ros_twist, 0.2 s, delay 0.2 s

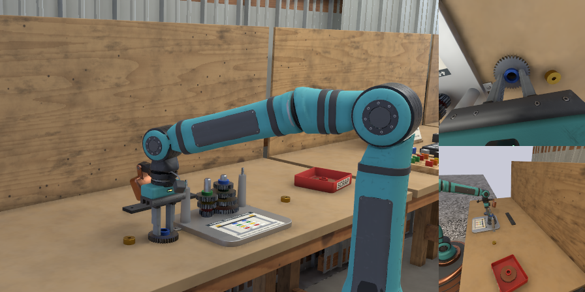R 566 120 26, 0 0 -100, 4 100 0, 31. Camera -459 1051 525, 66 -73 -20, -74 -67 3

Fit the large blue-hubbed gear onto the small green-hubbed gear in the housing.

twist: {linear: {x: 0.003, y: -0.006, z: 0.149}, angular: {x: 0.00, y: 0.00, z: 0.00}}
gripper: {position: 0.000}
